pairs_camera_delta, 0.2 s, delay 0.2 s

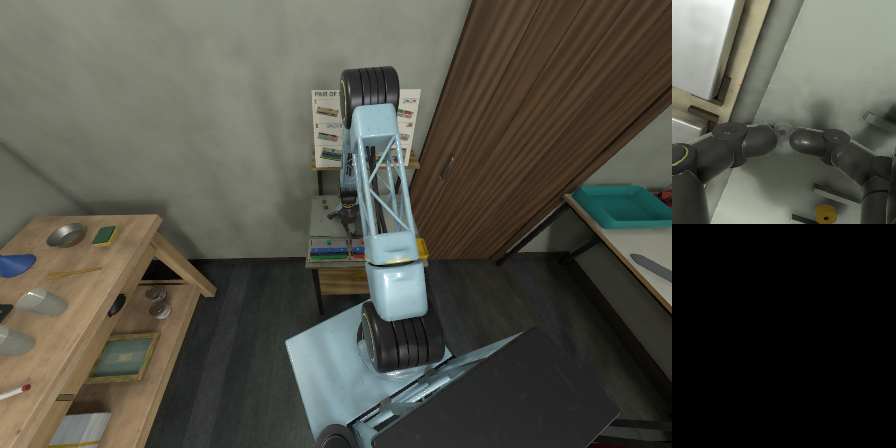R 54 26 1150, 0 64 77, -39 -71 59, 9, tips 0 -18 158, 30 110 169, 0 15 160, -30 113 166. Camera 936, 0 -63 -78

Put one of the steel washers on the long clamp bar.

position x=+0 y=-14 z=-17 rotation rx=-0.4 ry=+0.2 rz=-0.2 grip=-9 thumb thumb_x=+0 thumb_y=+5 thumb_z=-4 index index_x=+0 index_y=-2 index_z=+1 middle middle_x=+0 middle_y=-9 middle_z=-5 ring ring_x=+0 ring_y=-13 ring_z=+8
